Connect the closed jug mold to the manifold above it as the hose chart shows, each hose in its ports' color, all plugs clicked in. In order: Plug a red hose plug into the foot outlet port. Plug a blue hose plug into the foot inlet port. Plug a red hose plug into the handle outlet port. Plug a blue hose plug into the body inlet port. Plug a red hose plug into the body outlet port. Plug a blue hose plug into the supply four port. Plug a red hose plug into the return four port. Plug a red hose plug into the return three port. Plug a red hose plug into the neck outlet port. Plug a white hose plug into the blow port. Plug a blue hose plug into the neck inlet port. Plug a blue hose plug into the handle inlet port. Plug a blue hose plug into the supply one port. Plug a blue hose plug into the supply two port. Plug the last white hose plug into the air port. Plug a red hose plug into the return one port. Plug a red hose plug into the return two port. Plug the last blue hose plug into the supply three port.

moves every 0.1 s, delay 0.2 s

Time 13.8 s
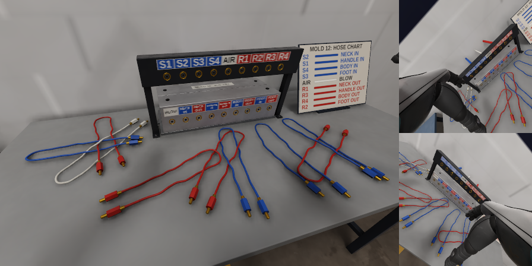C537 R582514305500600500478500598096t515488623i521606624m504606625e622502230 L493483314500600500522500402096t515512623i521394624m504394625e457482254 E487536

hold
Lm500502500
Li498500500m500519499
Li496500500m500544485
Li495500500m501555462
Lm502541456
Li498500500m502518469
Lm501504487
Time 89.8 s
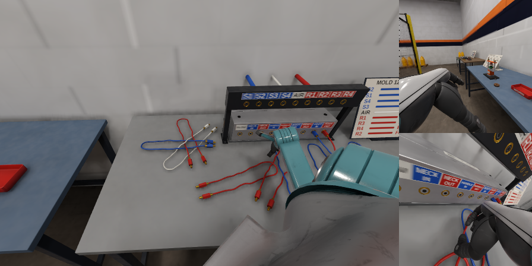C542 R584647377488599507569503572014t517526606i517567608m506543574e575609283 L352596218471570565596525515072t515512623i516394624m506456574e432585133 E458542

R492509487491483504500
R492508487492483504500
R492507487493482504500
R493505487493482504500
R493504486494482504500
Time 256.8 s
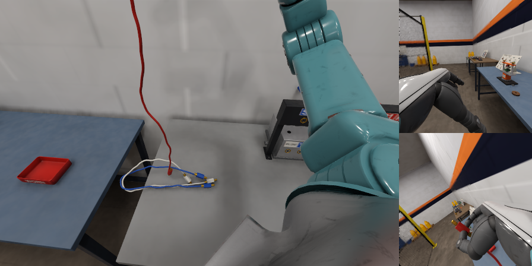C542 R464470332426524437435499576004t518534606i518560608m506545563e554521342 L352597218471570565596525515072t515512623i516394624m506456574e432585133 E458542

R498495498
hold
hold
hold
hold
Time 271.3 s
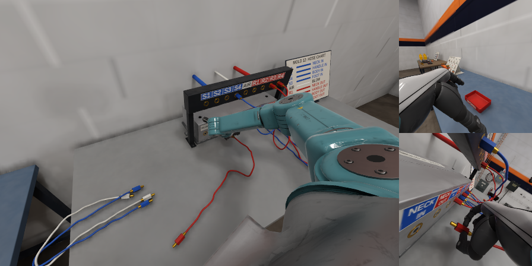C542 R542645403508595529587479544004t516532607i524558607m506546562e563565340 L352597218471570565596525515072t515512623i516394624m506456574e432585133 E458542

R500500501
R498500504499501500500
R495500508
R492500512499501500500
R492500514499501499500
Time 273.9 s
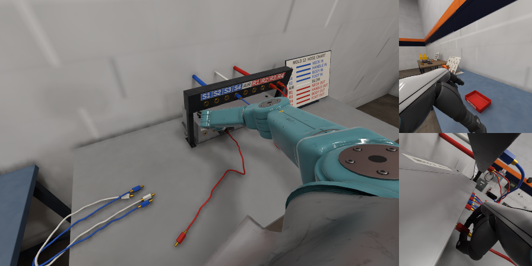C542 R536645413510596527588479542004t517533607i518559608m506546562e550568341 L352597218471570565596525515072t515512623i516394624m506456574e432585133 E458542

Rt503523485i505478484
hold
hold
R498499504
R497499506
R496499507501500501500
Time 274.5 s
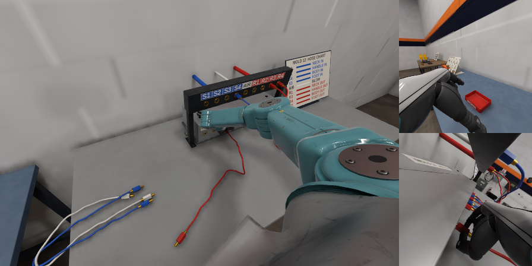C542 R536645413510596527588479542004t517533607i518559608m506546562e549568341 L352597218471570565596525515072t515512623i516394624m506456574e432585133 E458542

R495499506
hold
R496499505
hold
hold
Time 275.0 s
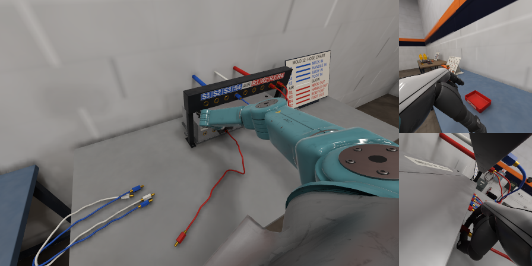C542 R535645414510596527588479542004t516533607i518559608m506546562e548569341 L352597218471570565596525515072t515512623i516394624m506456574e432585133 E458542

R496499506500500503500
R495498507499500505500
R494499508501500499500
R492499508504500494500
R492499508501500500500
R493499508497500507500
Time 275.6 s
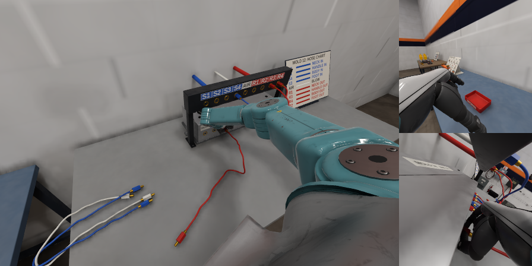C542 R535644416511595529588477541004t514534607i518560608m506546562e545570341 L352597218471570565596525515072t515512623i516394624m506456574e432585133 E458542

R493499506500499503500
R492499506506498495500e486501499
R493499505508498498500
R494499505509497506500
R495499504510496509500
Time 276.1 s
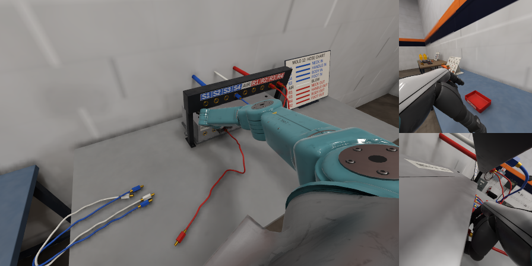C542 R534645417511594532588476540003t514534606i518560609m506546562e545569341 L352597218471570565596525515072t515512623i516394624m506456574e432585133 E458542

R495499503510496508500
R495499503507498505500
hold
hold
R497499501t505517489i504481487
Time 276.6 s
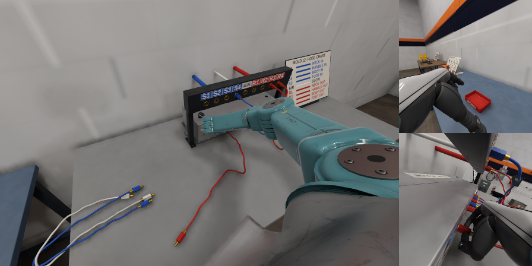C542 R534645417500589545589479541003t513534606i518560609m506546562e553568340 L352597218471570565596525515072t515512623i516394624m506456574e432585133 E458542

R500500500500500500500t502506497i501493497
R500500499t500499500i500501500
hold
Rt500498500i500502500
R501500498t500497501i500502500
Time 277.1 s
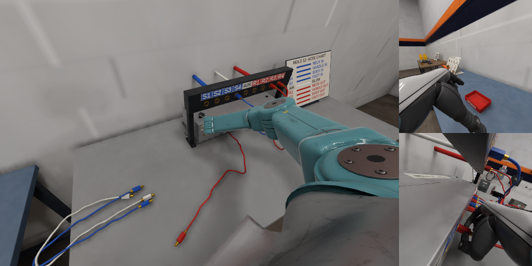C542 R535645416501589545589479541005t514533606i518561609m506546562e554568340 L352597218471570565596525515072t515512623i516394624m506456574e432585133 E458542

R504499492t500494500i499506499m500499502
R508496486t501492500i499509498m500498506
R513490478t502495500i499506499m500498507
R516485471t503497500i500502500m500499507
R518480467m500500506
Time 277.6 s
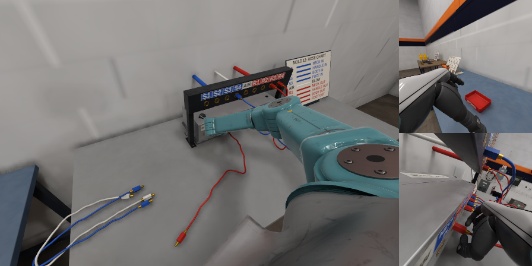C542 R538642410500589545589479541016t515525607i517570608m506544568e561566340 L352597218471570565596525515072t515512623i516394624m506456574e432585133 E458542

R518477467i500499500
R514481474
R509488483m500500501
R504495492e506493499
Rm500500501
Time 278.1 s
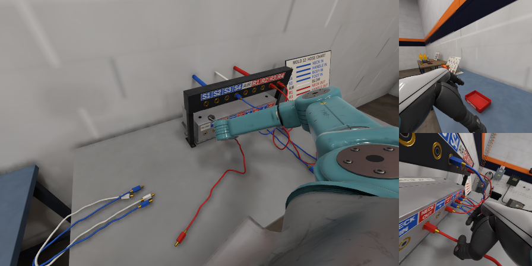C542 R545633396500589545589479541017t517524606i517569608m506543573e577558336 L352597218471570565596525515072t515512623i516394624m506456574e432585133 E458542

hold
R500500500
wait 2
R499500500
R494502498499498501500
R486505495497495502500
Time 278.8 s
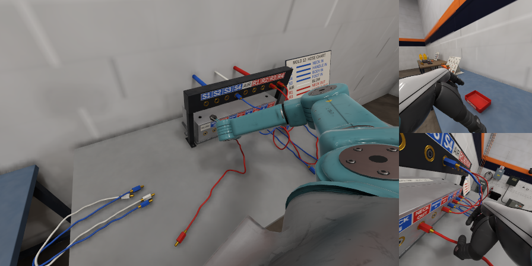C542 R545632395500589545589479541017t517524606i517569608m506543574e577557336 L352597218471570565596525515072t515512623i516394624m506456574e432585133 E458542

R477507492495493504500e498507499
R468509488494490505500e497512498
R461511484493488506500e496514498
R454511480491486508500e496516497
R451510476491484510500e497519495
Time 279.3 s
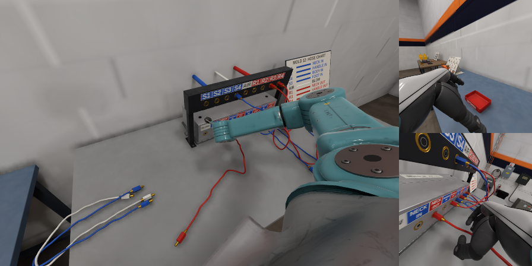C542 R531637389488593536583490555017t517524606i517569608m506543574e575561336 L352597218471570565596525515072t515512623i516394624m506456574e432585133 E458542

R450507473491483511500e499520493
R452504473492483511500e500522491
R455500473493484512500e501522489
R460496475494485512500e503522487
R467492478496486512500e505521486
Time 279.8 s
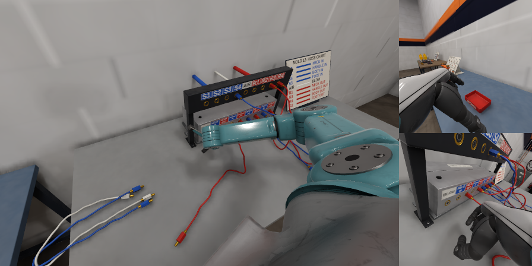C542 R504640375462591514563515577017t517524606i517569608m506543574e574573332 L352597218471570565596525515072t515512623i516394624m506456574e432585133 E458542

R474491482498488512500e507519485
R481489487499490511500e508517484
R486489490500492509500e507515485
R492489493501494507500e507512487
R495491496501496506500e506510488
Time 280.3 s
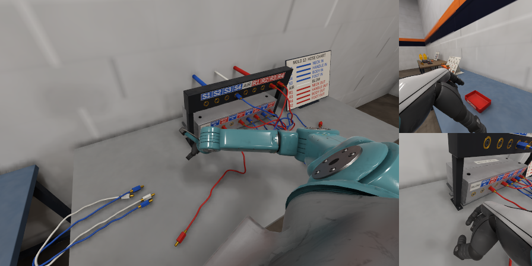C542 R491635366445583501543528586017t517524606i517569608m506543574e577582324 L352597218471570565596525515072t515512623i516394624m506456574e432585133 E458542

R498493498501497504500e505507491
R499496499501498503500e503504494
hold
hold
hold
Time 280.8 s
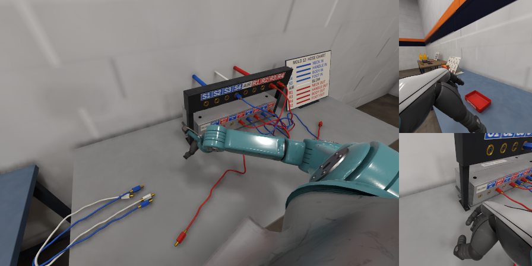C542 R489631365438578499535529589017t517524606i517569608m506543574e579586320 L352597218471570565596525515072t515512623i516394624m506456574e432585133 E458542

hold
R500499500
R500496500501499502500e503503496
R501493500502498503500e505505492
R503490500503497504500e508507488
R506486501504497505500e510507484
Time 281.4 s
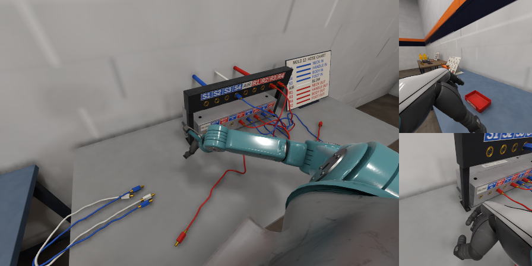C542 R489629364436577499533529590017t517524606i517569608m506543574e580587318 L352597218471570565596525515072t515512623i516394624m506456574e432585133 E458542

R510484503506497506500e513508480
R515481506508497506500e516507477
R521479507510498505500e517506475
R528476509512499503500e519504472
R535475510513500501500e520502470
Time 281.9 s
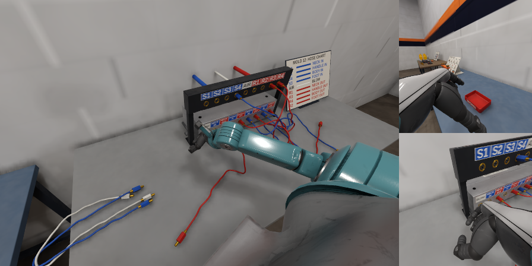C542 R495620367429570504525520595017t517524606i517569608m506543574e588590308 L352597218471570565596525515072t515512623i516394624m506456574e432585133 E458542

R539475511514501499500e520500470
R541475510515502497500e520497471
R542474508515502495500e519494472
R539475506514501494500e517493474
R534478505512501494500e514492479
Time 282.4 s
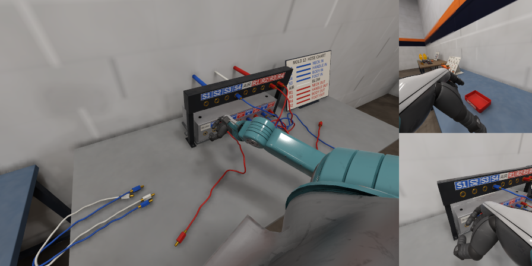C542 R516606372432569523527494596017t517524606i517569608m506543574e598589292 L352597218471570565596525515072t515512623i516394624m506456574e432585133 E458542

R529482503510502494500e511493483
R521486502508501495500
R513491501505501497500
hold
R501499500
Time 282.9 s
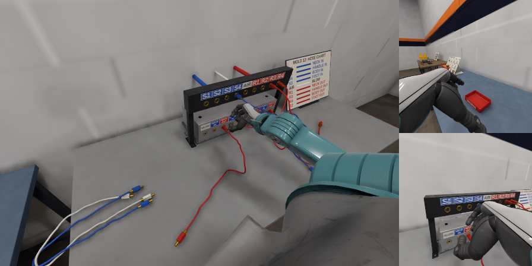C542 R530597374439570536527475593017t517524606i517569608m506543574e604585284 L352596218471570565596525515072t515512623i516394624m506456574e432585133 E458542

R500500500500500500500
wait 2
B499500497
B498499489
B496498478
B494497467
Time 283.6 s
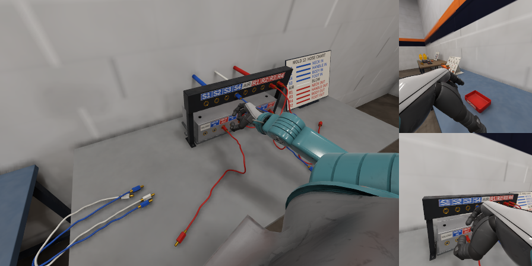C542 R531597374439571537527475593017t517524606i517569608m506543574e605585283 L352597218471570565596525515072t515512623i516394624m506456574e432585133 E458542

B493496458
B491496449
B489495442
B488495435
B488494430
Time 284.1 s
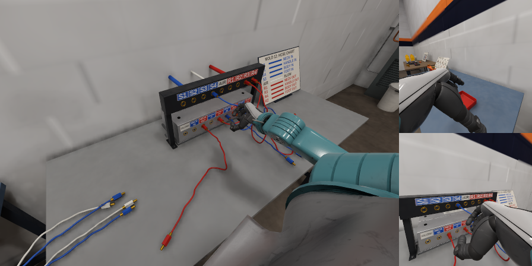C542 R531597374439571536527475593017t517524606i517569608m506543574e606585280 L352597218471570565596525515072t515512623i516394624m506456574e431585134 E458542

B487494426
B486494423
B486494422
B486494423
B486494425
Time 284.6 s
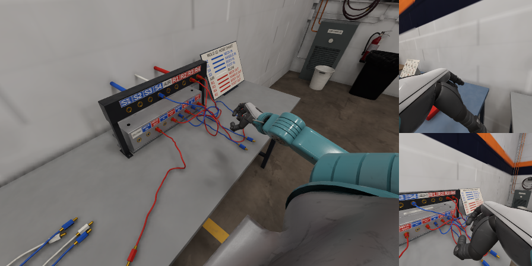C542 R531597374439570536527475593017t517524606i517569608m506543574e604585283 L352596218471570565596525515072t515512623i516394624m506456574e432585133 E458542

B487494428
B488495432
B489495438
B490495445
B491496453
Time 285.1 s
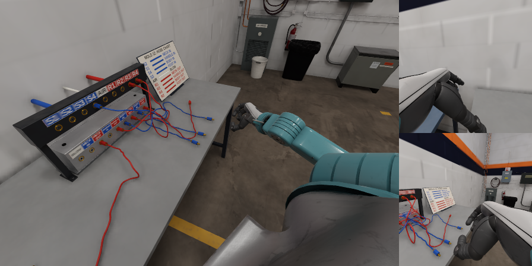C542 R530597374439570536527475593017t517524606i517569608m506543574e606585281 L352596218471570565596525515072t515512623i516394624m506456574e431585134 E458542

B493497462
B495498472
B497498483
B499499493
hold
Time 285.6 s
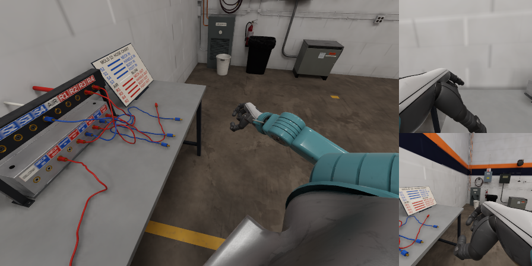C542 R530597374439570537527475593017t517524606i517569608m506543574e604585283 L352596218471570565596525515072t515512623i516394624m506456574e432585133 E458542

hold
hold
hold
hold
E505500
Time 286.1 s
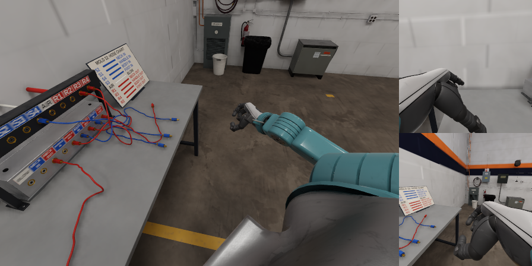C542 R530597374439570537527475593017t517524606i517569608m506543574e604585283 L352596218471570565596525515072t515512623i516394624m506456574e432585133 E458542

E522500
E550500
E581500
E610500
E633500
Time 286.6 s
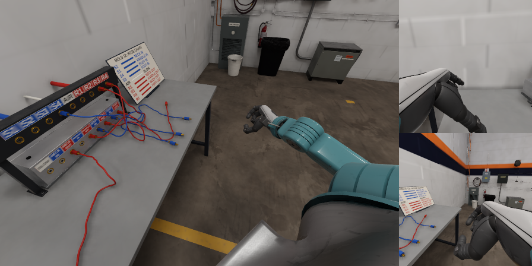C542 R556597366447570547543475587017t517524606i517569608m506543574e612585264 L352596244483570569597525498072t515512623i516394624m506456574e416585146 E468542

E648500
E655500
E652500
E641500
E620500
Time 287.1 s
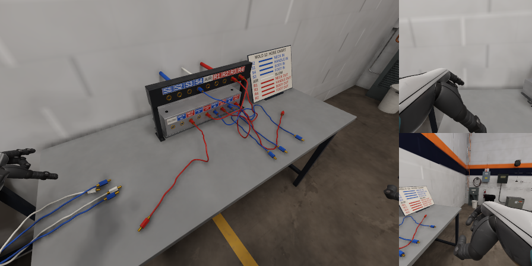C542 R640597275501570571594475523017t517524606i517569608m506543574e598585165 L415597351542570557561525425072t515512623i516394624m506456574e381585239 E518542

E593500
E560500
hold
hold
hold
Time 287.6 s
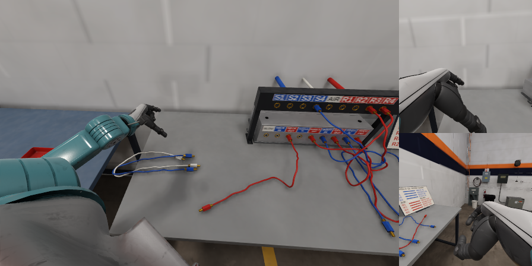C542 R646597215529570565596475484017t517524606i517569608m506543574e564585132 L469596375561570536526525407072t515512623i516394624m506456574e394585285 E541542

hold
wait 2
L500501500
L502504499499501501500t500494501i500505501
L505509498499502502500t500489501i500511501
L510519497497504503500t500488501i500512501
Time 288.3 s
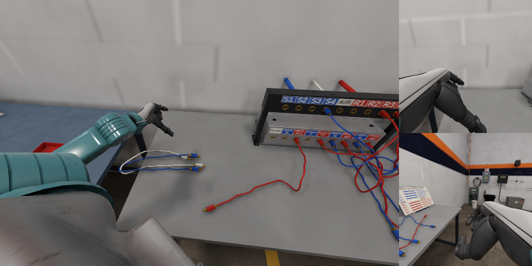C542 R646597213530570564595475483017t517524606i517569608m506543574e563585131 L472597375561571535524525406070t515511623i516396624m506456574e395585286 E542542

L515528495496506505500t500489499i500513495
L518535494495507506500t500489493i500513487
L520539493494508507500t500488485i500513483e504499516
L521541492494509508500t501489484i501510488
L522541492494509507500t501491489i501510495
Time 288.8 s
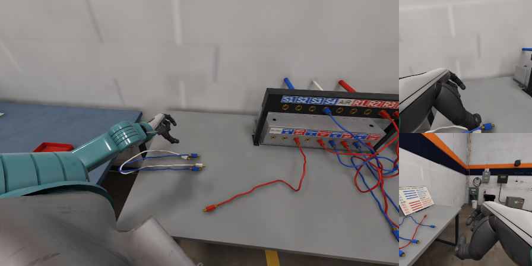C542 R646597213530571564595475483017t517524606i517569608m506543574e563585131 L479613372557579523511520403037t516490618i516420613m506456574e397586291 E542542

L521541493494509507500t501489495i501510499
L520540493494508507500t501490498i501505500
L518539494495506506500t500496499i500504500
L516537496496505504500
L512532498t500501500i500501500
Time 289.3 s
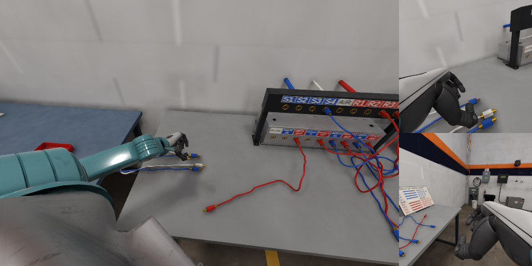C542 R646597213530571564595475483017t517524606i517569608m506543574e563585131 L491637367548587505494509401017t517476606i517432608m506456574e404590299 E542542

L507526499499501501500t500498500e511510500
L504518499t500499500i500501499
L502511500t500497499i501505498m500500499
L501505500t500499500i500500499m500500501
Li500499500m500500501
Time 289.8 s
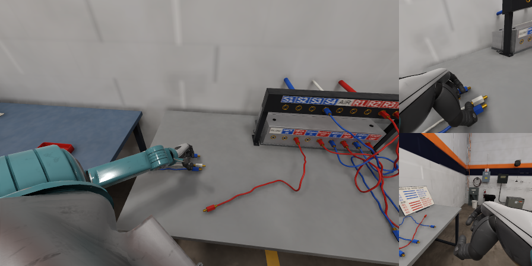C542 R646597213530570564595475483017t517524606i517569608m506543574e563585131 L494648366547588503492508401015t517475606i517434607m506456574e410595300 E542542

L500500500
Li500499501
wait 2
L498501502503500500500
L496503504506500499500
L493507506510500499500
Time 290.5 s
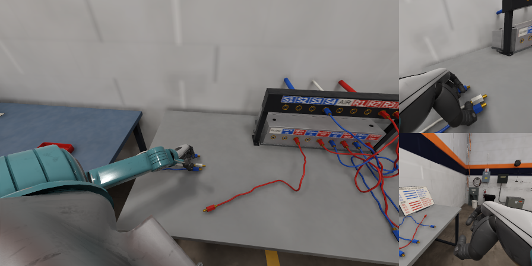C542 R646597213530570564595475483017t517524606i517569608m506543574e563585131 L494648367547588504492508401015t517474606i517432608m506457575e410595299 E542542

L490509508513499499500
L491510507511499500500
L494511505508500500500
L497512502
L499513500
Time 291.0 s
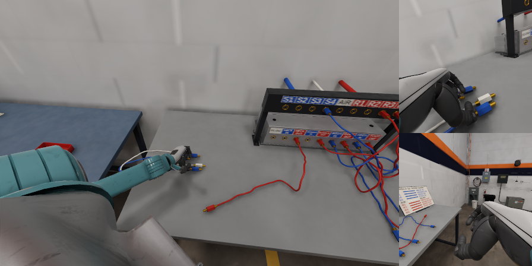C542 R646597213530570564595475483017t517524606i517569608m506543574e563585131 L490653371548585520493527404015t517474606i517432608m506457575e413601290 E542542

L500510500
L500507500
Lt500500501
L500505500
hold
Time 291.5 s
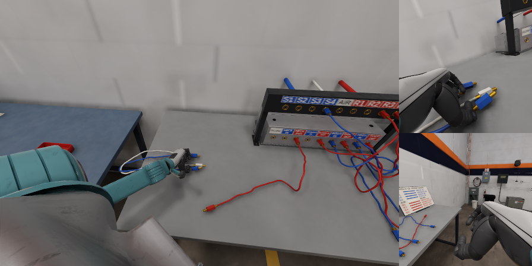C542 R646597214530570564595475483017t517524606i517569608m506543574e563585131 L490656371549585521493528404014t517473605i517432608m506457575e415603289 E542542

hold
L500504500498499501500t500499501i500503500
L500505499494499501500t500496501i500505500
L501506498491500501500
L501506498489500501500t499499501i500501500
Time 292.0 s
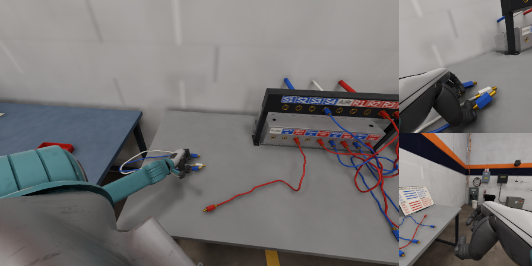C542 R646597213530570564595475483017t517524606i517569608m506543574e563585131 L489656371548586518493524403010t518471606i517435608m506457575e414602291 E542542

L500505498489500501500t500496499i501506497m500500498
L500505498491500500500t501489495i503513493m500500497
L500504498495500500500t502482491i504519489m500500497
L500504499t501486494i502513494m500500497
Lt498510505i498490506m500500502
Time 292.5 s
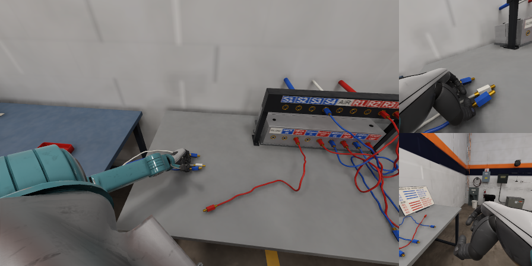C542 R646597213530570564595475483017t517524606i517569608m506543574e563585131 L489658369547588504493509401000t519460602i520448602m506457572e411596299 E542542

Lt498512506i498489506
Lt497514506i496488506m500500503
Lt498511504i497492503
Lt498509503i498496502
Lt499499500i500504500
